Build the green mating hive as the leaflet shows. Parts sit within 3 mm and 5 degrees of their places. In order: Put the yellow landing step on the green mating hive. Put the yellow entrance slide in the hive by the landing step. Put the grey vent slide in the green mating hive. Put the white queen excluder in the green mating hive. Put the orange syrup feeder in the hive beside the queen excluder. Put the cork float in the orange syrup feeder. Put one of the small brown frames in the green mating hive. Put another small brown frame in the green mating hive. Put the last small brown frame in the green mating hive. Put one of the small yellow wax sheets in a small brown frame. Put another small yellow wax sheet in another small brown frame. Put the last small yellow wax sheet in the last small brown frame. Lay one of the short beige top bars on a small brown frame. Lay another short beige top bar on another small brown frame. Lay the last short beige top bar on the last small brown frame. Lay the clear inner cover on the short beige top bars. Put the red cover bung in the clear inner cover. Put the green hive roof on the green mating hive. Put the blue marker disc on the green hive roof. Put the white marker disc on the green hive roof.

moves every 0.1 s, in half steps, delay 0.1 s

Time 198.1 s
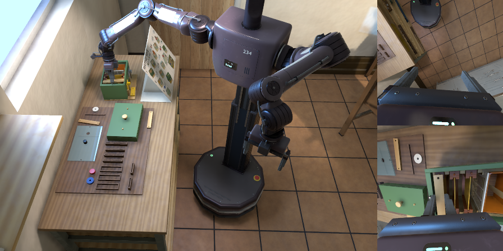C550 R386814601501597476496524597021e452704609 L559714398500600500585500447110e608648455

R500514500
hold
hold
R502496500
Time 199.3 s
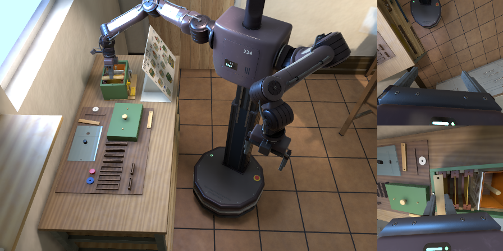C550 R386807601496597475495525597021e456701615 L559714398500600500585500447110e608648455

hold
R500510502500500506500
R498520502499502512500
R500518502
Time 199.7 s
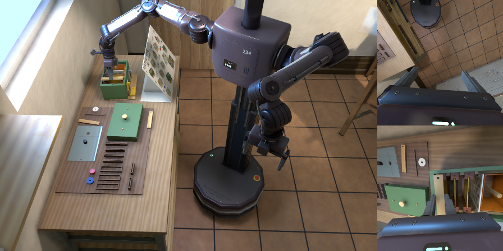C550 R385809601494597475494525597021e456701615 L558714398500600500585500447110e608648455

R502512502500500504500
R502508500502500500500
R502504498
R504504500500500496500
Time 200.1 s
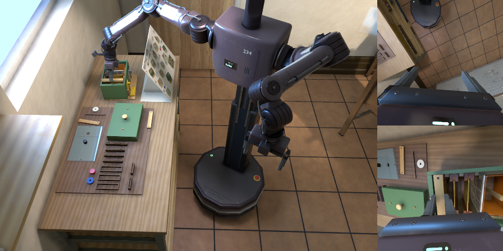C550 R385812601491597476495524597021e456702615 L558714398500600500585500447110e608648455

R506504502500500494500
R504504502500500494500
R500506500500500496500
R500508500500500498500
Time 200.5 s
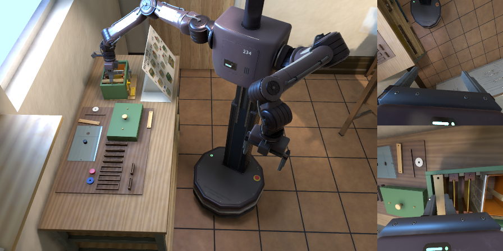C550 R385814602496597476496524597021e453703612 L558714398500600500585500447110e608648455

R502508498
R502504500
hold
hold
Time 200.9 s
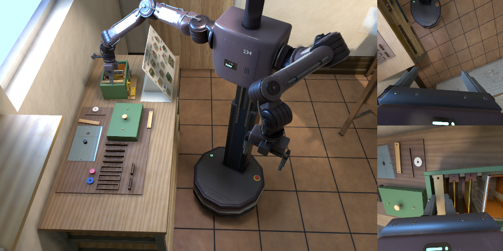C550 R385815601496597476496524597021e453704611 L558714398500600500585500447110e608648455

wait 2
R502500500
R502502500
hold
R502502500
hold
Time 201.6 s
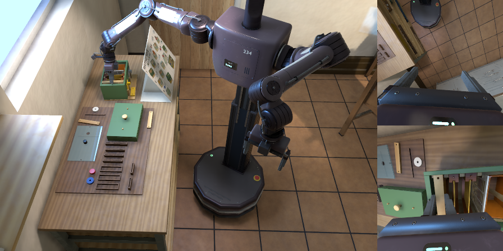C550 R385816601496597476496524597021e453704610 L558714398500600500585500447110e608648455

R502504500
hold
R502498500
hold
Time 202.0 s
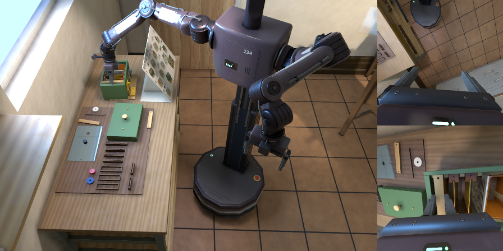C550 R385816601496597476496524597021e452704610 L559714398500600500585500447110e608648455

hold
hold
hold
hold
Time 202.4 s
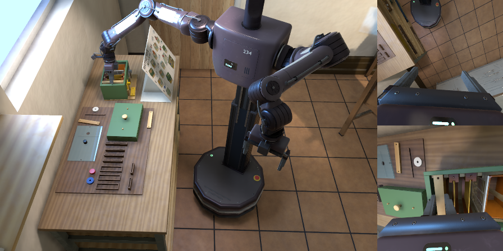C550 R385816601496597476496524597021e453704610 L558714398500600500585500447110e608648455

R502498500500500500510
R502498500500500500508
hold
hold
R504498500
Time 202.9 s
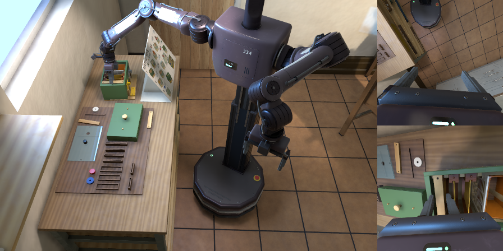C550 R384816602496597476496524597031e452704610 L558714398500600500585500447110e608648455

hold
hold
hold
hold
R504476500
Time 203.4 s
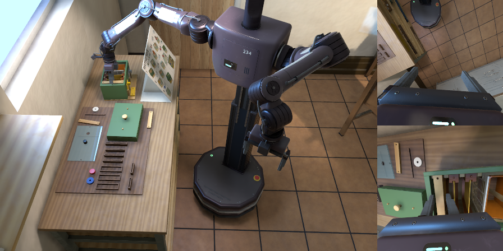C550 R385816601496597476496524597029e452704610 L558714398500600500585500447110e608648455

R504456498500502500500
R513454489500510500500
R523462477502518498500
R530480468504526498500
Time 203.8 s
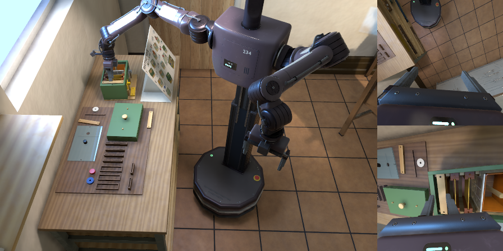C550 R385809600495597476499524597029e456702614 L558714398500600500585500447110e608648455

R533498460504532498500
R533506456504534498500
R535508456504534496503
R537508456504534496500
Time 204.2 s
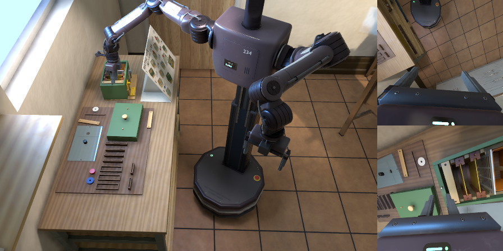C550 R393808591491598482524520595029e462700621 L558714398500600500585500447110e608648455

R539508456504534498500e508510506
R539510456504536498500e504514504
R539512456504536496500
R537512456502534496500
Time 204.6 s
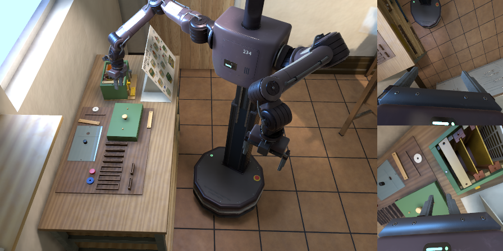C550 R399810582489599487546517587032e463702622 L558714398500600500585500447110e608648455

R537514458502534496500
R537516458502534496500
R537516456502536494500
R539516456502536494500
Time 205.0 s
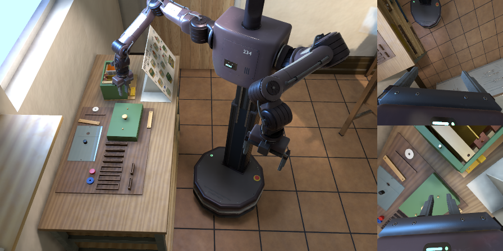C550 R408814572490599492570513570032e460703619 L558714398500600500585500447110e608648455

R539516458502534496500
R539516460502534496500
R538516462502536494500
R538514468502536494500
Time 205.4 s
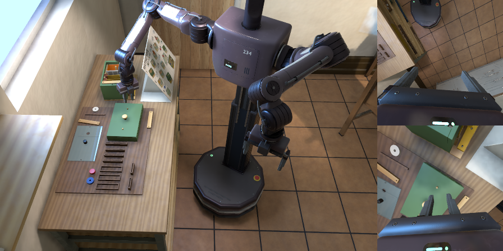C550 R415818563492600496585509552032e456704615 L558714398500600500585500447110e608648455

R540514470502534494500
R550518469500534496500
R560520468500536496500
R570520476500536494500
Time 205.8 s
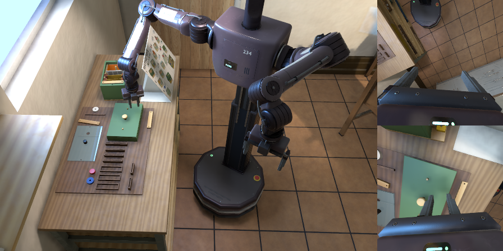C550 R423822556495600499596505528032e452705609 L558714398500600500585500447110e608648455

R569518484498534494500
R559518492498530496500
R544522497500526496500
R530530498
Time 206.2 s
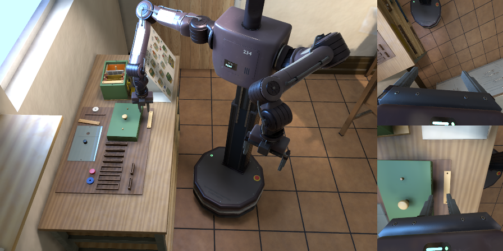C550 R438827552499600500600501501032e449706605 L558714398500600500585500447110e608648455

R520538499498504500500
R512532501
R504518500500500500500
R502506500
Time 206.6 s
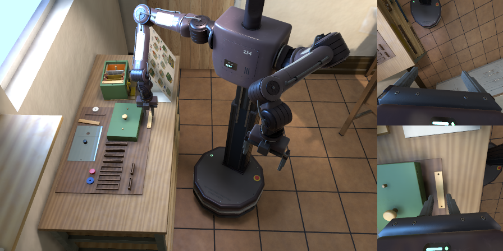C550 R441834552500600500600500496032e446707600 L558714398500600500585500447110e608648455

hold
hold
hold
R502520500
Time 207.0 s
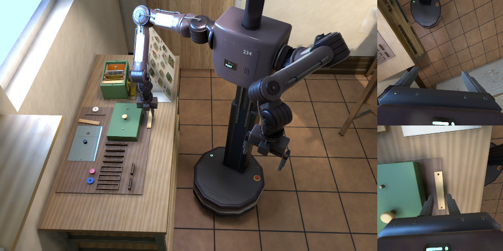C550 R442835552500600500600500496032e446707600 L558714398500600500585500447110e608648455

R502542500500498500500
R502546500
R502536500e492520473
R504518500
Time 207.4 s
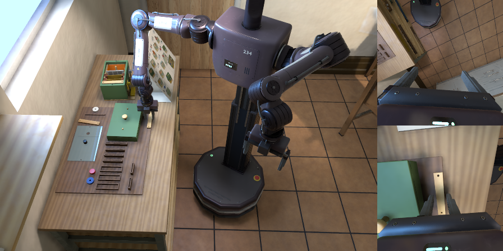C550 R442842551500600500600500497032e444710594 L558714398500600500585500447110e608648455

R504504502
hold
R502498500500500500481
R502498500
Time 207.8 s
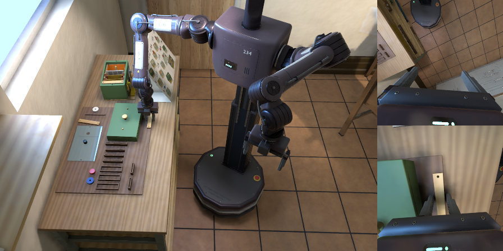C550 R442845552500600500600500497032e443712593 L558714398500600500585500447110e608647455

hold
hold
hold
hold
